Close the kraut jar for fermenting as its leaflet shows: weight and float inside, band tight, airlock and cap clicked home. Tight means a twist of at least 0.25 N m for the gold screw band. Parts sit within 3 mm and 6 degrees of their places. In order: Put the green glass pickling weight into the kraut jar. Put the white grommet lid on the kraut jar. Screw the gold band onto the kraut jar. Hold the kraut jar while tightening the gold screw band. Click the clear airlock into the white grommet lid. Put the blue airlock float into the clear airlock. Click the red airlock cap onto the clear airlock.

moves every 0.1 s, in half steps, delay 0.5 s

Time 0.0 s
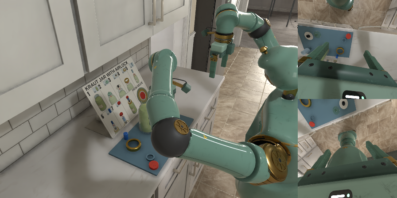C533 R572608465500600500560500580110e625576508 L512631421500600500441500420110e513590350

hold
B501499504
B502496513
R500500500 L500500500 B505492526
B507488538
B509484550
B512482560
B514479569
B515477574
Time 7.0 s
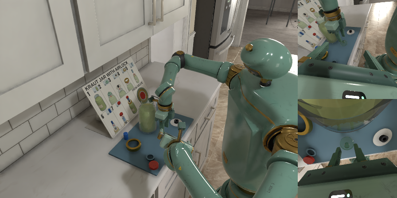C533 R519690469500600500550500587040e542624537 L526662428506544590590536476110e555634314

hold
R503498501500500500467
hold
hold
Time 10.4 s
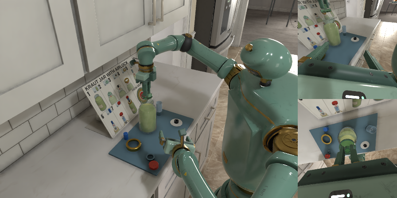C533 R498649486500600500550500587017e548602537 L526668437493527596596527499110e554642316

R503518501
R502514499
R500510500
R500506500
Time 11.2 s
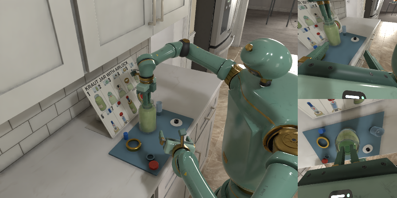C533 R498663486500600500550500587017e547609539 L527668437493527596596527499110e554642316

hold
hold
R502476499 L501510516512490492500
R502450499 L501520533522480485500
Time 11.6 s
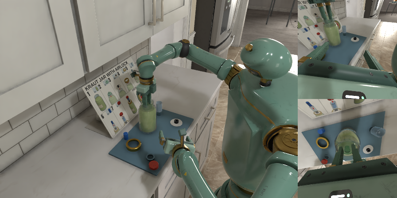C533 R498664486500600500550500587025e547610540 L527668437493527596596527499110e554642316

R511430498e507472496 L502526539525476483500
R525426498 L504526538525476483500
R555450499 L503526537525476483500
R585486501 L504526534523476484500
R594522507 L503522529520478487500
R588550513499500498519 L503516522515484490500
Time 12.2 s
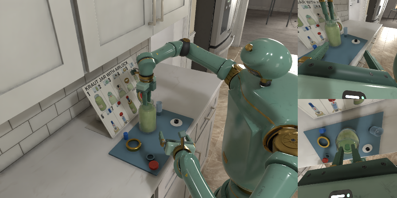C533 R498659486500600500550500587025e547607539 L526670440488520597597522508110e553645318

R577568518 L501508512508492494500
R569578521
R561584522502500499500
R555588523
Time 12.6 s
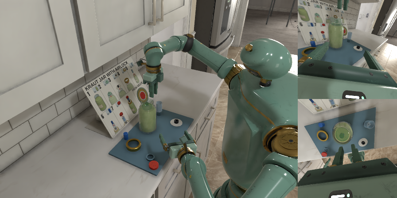C533 R508649486500600500550500587025e552603543 L527676448472505596596507527110e550655325

R547590524
R539588522
R527574515
R516556509
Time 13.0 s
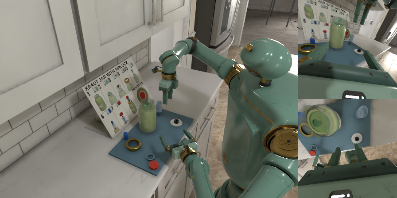C533 R525662489500600500550500587044e560612553 L527678451465500594594500535110e551661329

R508530504
hold
hold
hold
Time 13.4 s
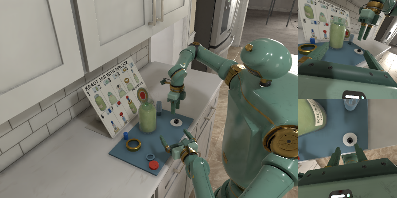C533 R535681494500600500550500587044e566621559 L527678451465500594594500535110e551661329

hold
R497520499
R497538499
R500546500
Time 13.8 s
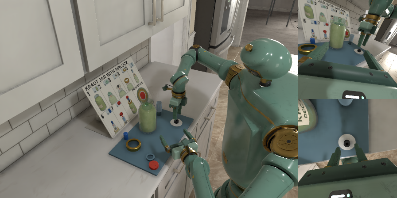C533 R538689496500600500550500587044e568625561 L527678451465500594594500535110e551661329

R500540500
R500526500
hold
R500502500
hold
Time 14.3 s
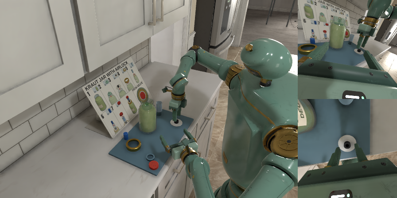C533 R537693495500600500550500587044e567627560 L527678451465500594594500535110e551661329

R502500499500500500467
hold
hold
hold
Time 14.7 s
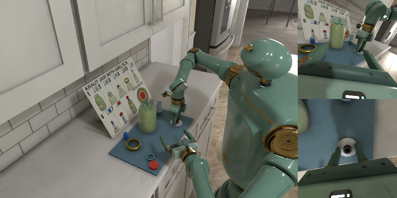C533 R537699496500600500550500587044e567629560 L527678451465500594594500535110e551661329

hold
hold
R500476500
R497452499
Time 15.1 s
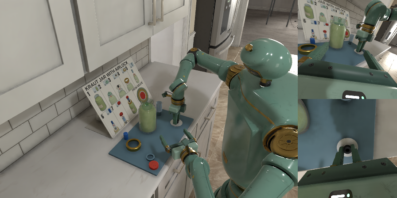C533 R537699495500600500550500587023e567629560 L527678451465500594594500535110e551661329

R494428499
R491412497
R484402494
R478400493
R471402493
R464404490e484446480
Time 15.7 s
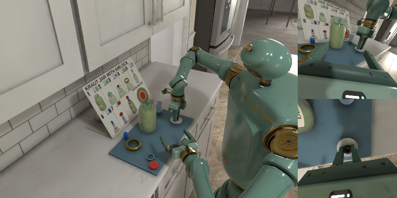C533 R537692495500600500550500587023e567627560 L527678451465500594594500535110e551661329

R456408489e477448472
R445412487e473450467
R433424483
R422438481
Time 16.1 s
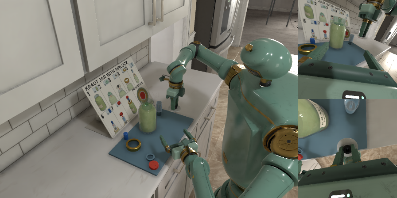C533 R532672494500600500550500587023e566619559 L527678451465500594594500535110e551661329

R413458479
R413476479
R424488484499500503500
R442496489
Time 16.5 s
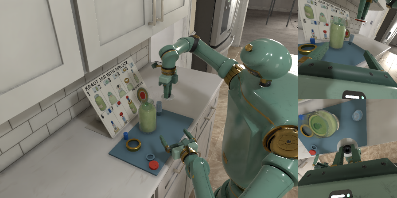C533 R522653492501600500550500587023e561608553 L527678451465500594594500535110e551661329

R469500494
R491500497
hold
hold
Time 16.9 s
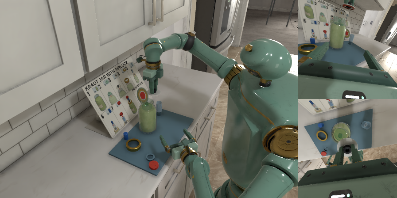C533 R504645488501600500550499587023e552601542 L527678451465500594594500535110e551661329

R500522500
R497542499
R498546501
R500538500
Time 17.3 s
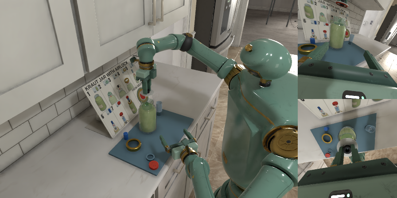C533 R498644486500600500550500587023e549600537 L527678451465500594594500535110e551661329

R500526500
R502520499
R502514499
R501510502
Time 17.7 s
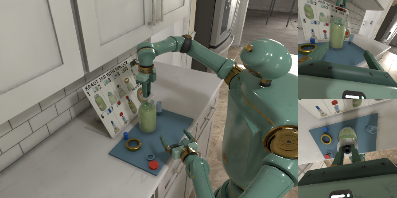C533 R498650486500600500550500587023e548603538 L527678451465500594594500535110e551661329

R501506502
R502506499500500500513
hold
R500500500
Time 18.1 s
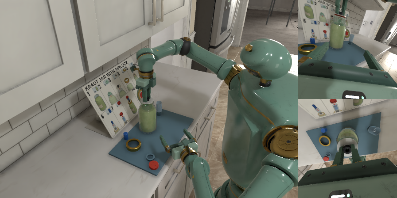C533 R498656486500600500550500587023e547606539 L527678451465500594594500535110e551661328

hold
hold
hold
R502476499
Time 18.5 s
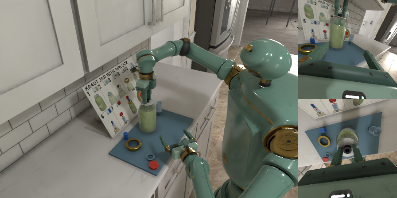C533 R498658486500600500550500587036e547607539 L527678451465500594594500535110e551661328

R497454492
R484446465
R469454436
R458472417
R457494411500500500540
R458520413498500501540
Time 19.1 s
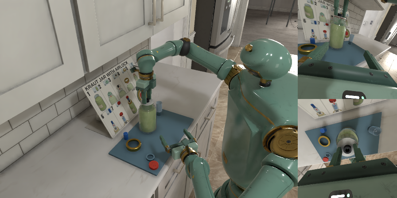C533 R498656486500600500550500587036e547606539 L527678451465500594594500535110e551661329

R459542419499500503540
R465566434499500503518
R474584450
R483596471
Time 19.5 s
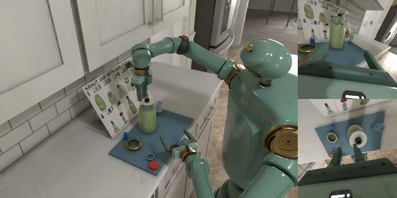C533 R492647475501600500550499587036e542601526 L527678451465500594594500535110e551661329

R490602485
R496604493e488566501
R499600498500500500500e492566503
R501582502
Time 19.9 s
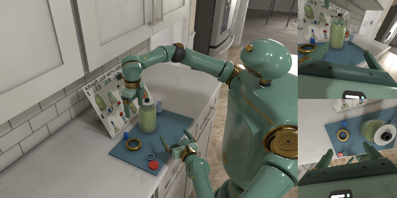C533 R483655458500600500550499587094e534605509 L527678451465500594594500535110e551661329

R501560502
R501530502
R503510501
hold
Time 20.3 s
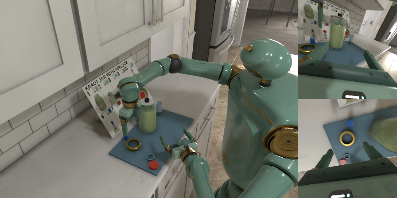C533 R480676453500600500550500587094e530618506 L527678451465500594594500535110e551661329

hold
hold
hold
hold
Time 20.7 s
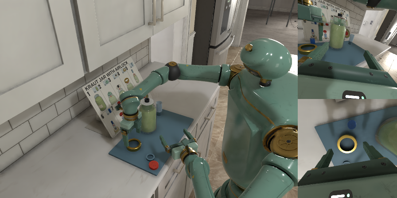C533 R480690454501600500550500587094e529626506 L527678451465500594594500535110e551661329

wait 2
R503516498
R504536495
R502546496
R502544499
R500528500
R500510500
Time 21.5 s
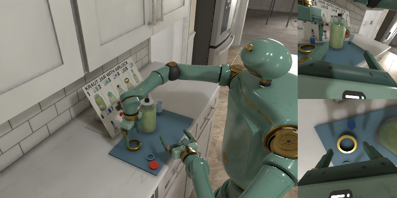C533 R481690454500600500550500587094e529626506 L527678451465500594594500535110e551661329

hold
R503500501
R501500502500500500467
hold
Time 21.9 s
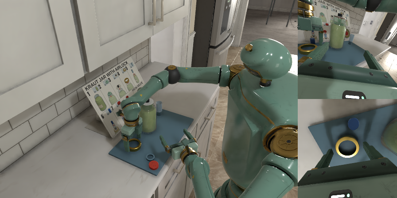C533 R481698453501600500550500587094e529631505 L527678451465500594594500535110e551661329

hold
hold
hold
hold
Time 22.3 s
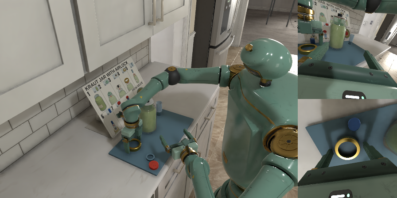C533 R481700453500600500550500587094e529632505 L527678451465500594594500535110e551661329

R502478499
R503454501
R504428502
R503412505
R504402507
R510400510
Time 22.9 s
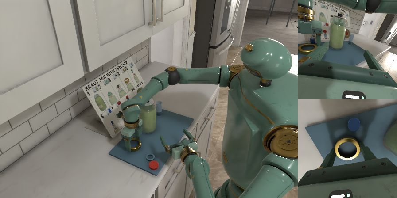C533 R481700453500600500550500587072e529632505 L527678451465500594594500535110e551661329

R512400518
R515402526 L499500503
R521408539 L486500512
R528414551e526454545 L470500523
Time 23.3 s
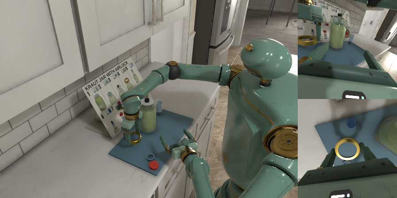C533 R481686453500600500550500587072e530623507 L527678451466500594594500534110e551661329

R533430567e533468562 L452500540
R540450577 L438500551
R543470585 L432500553
R543484585 L433500550
